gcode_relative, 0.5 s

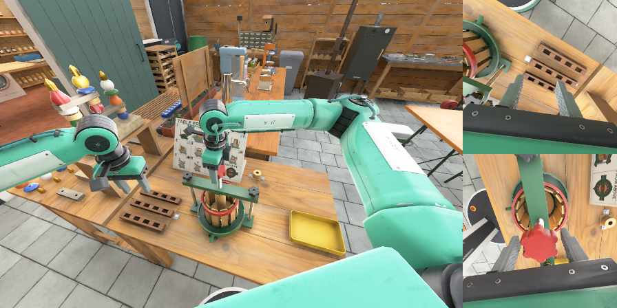R 486 -58 301, 0 0 -100, 88 -48 0, 64. L 483 201 293, 1 0 -100, 20 98 0, 51. Base. Camera 137 -19 699, 72 -18 -67, -23 -97 0

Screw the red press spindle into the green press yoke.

T1 G91 G1 X1.0 Y1.3 Z0.1 A-0.1 B0.1 C-3.3 S39.1
